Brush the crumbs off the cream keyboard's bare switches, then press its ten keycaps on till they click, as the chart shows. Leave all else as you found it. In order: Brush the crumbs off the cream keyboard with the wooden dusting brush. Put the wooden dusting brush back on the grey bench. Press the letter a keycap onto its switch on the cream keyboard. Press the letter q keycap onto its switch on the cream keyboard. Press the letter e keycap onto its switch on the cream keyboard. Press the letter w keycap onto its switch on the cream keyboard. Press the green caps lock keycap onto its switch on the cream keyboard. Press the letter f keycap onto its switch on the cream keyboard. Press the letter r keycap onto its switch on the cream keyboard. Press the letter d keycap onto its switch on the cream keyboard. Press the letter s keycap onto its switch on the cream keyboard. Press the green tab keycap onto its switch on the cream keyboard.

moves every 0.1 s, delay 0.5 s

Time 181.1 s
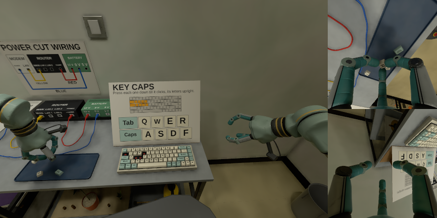C537 R571597344457571556416446504056t500464647i531518647m469518646e627595263 L392612331500600500590500457015t500514632i514492633m486492633e370531269

L583499507500433499500
L585499507500434499500
L585500507501436500500
L586502506500439500500
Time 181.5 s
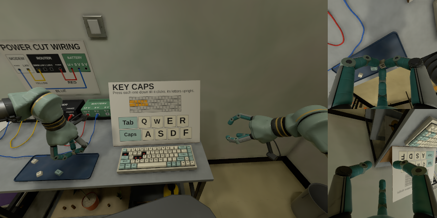C537 R571597344457571556416446504056t500464647i531518647m469518646e627595263 L417611333499600500598501519015t500514632i514492633m486492633e378535279

L583507506501445500500
L579514506500453499500
L566518505501465499500
L549518503500477499500
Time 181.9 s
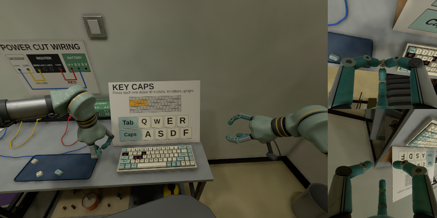C537 R571597344457571556416446504056t500464647i531518647m469518646e627595263 L442611335500600500563500577015t500514632i514492633m486492633e392539292

L530513501500487500500
hold
L505503499
hold
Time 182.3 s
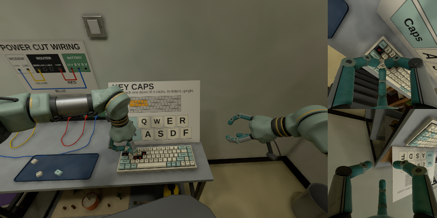C537 R571597344457571556416446504056t500464647i531518647m469518646e627595263 L467614337500600500512500599015t500514632i514492633m486492633e410545302

hold
hold
hold
hold
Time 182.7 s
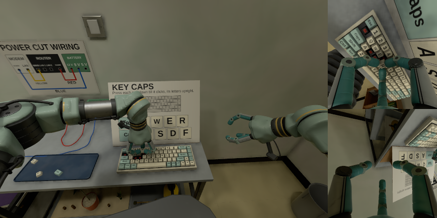C537 R570597344457571556416446504056t500464647i531518647m469518646e627595262 L477618338500600499496501600015t500514632i514492633m486492633e416548305

hold
hold
L498498498
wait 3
L500499499
hold
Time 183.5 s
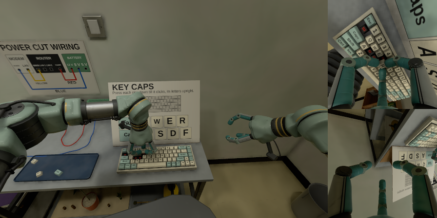C537 R570597344457571556416446504056t500464647i531518647m469518646e627595263 L478618338500600500496500600015t500514632i514492633m486492633e416548305

L500499500
L499499501
L498500502
L498503501
L499505500501500500500
L500506499
L500506499
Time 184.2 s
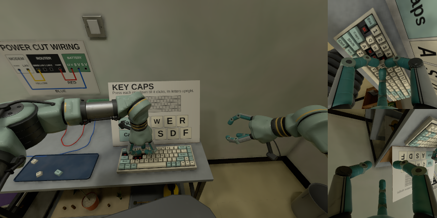C537 R570597344457571556416446504056t500464647i531518647m469518646e627595263 L478618338500600500496500600015t500514632i514492633m486492633e416548305

L500505499
L499504499t500499500i498501498m502501498
Lt500499500i499500500m501500500
Lt500501500i501499500m499499500
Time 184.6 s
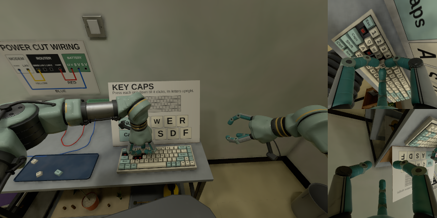C537 R570597344457571556416446504056t500464647i531518647m469518646e627595263 L477619338500600500496500600015t500514632i514492633m486492633e416549305

Lt500503500i502499500m498499500
hold
hold
hold
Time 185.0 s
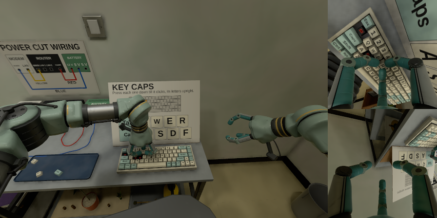C537 R570597344457571556416446504056t500464647i531518647m469518646e627595263 L477621338500600500496500600015t500514632i514492632m486492633e416550305

L500496498
L500494499t500495500i496502500m504502500
L500493499
Lt500495500i496502500m505502500
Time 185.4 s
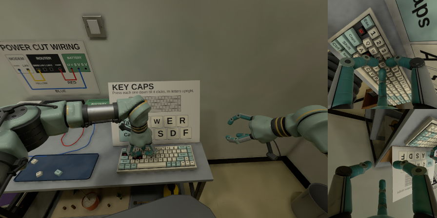C537 R570597344457571556416446504056t500464647i531518647m469518646e627595263 L477621338500600500496500600019t500517633i516491633m484491633e416550305

Lt500496500i496503500m505502500
L499499499t500496500i496503500m504503500
L499501499t500496500i496502500m504503500
L499504499t500495500i495502500m505503500
L499506499t500496500i495502500m505503500
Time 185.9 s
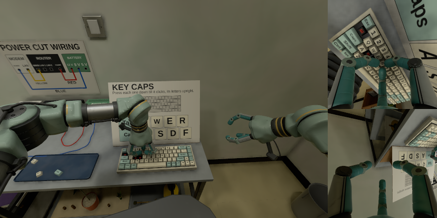C537 R570597344457571556416446504056t500464647i531518647m469518646e627595263 L477620338500600500496500600012t500513633i513493633m487493633e416550305

L499506499t500499499i498501499m502501499
Lt500497498i496502497m504503497
hold
hold
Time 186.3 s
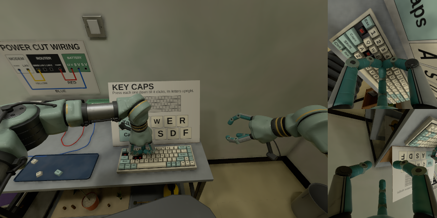C537 R570597344457571556416446504056t500464647i531518647m469518646e627595263 L477620338500600500496500600001t500507633i508495633m493496633e416550305

L493496497i497502498
L485488496501497500500t500502500i501500499m499500499
L467474492507488498500t500509499i506497499m493496499
L450462488515477496500t500512500i509495499m490495499
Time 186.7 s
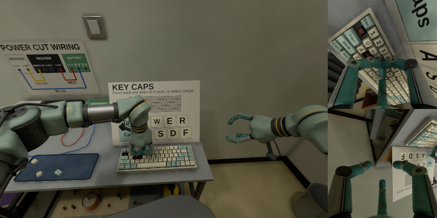C537 R570597344457571556416446504056t500464647i531518647m469518646e627595263 L477621339500600500496500600000t500507633i507496633m493496633e416550305

L431462482523465494500i508495500m492495500
L419470479529456492500e411501443
L413482477530448489500
L411490478528442487500
L410495478521439485500
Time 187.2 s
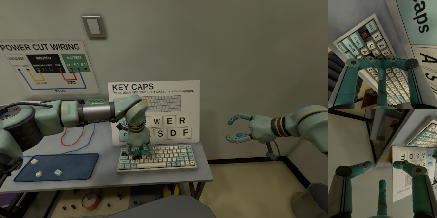C537 R570597344457571556416446504056t500464647i531518647m469518646e627595262 L472618337500600503490497599008t500512632i510494632m490494632e407547301

L410496480514437484500
L408498480503436483500
L407498481494436482500
L407501482485438480500e475504453
